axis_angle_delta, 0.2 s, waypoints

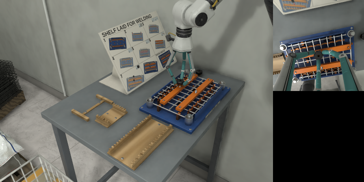R 114 -581 87, 0 0 -100, -100 10 0, 31, tips 0 -22 202, 19 11 203, -19 11 202. Base. Camera 522 266 640, -20 -81 -55, -96 26 -3

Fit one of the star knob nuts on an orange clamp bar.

position: -0.1 0.0 -0.5; gripper: 1.6; thumb: 0.0 0.6 -0.1; index: -0.6 -0.4 -0.1; middle: 0.6 -0.4 -0.2
base: 0.0 0.0 0.0
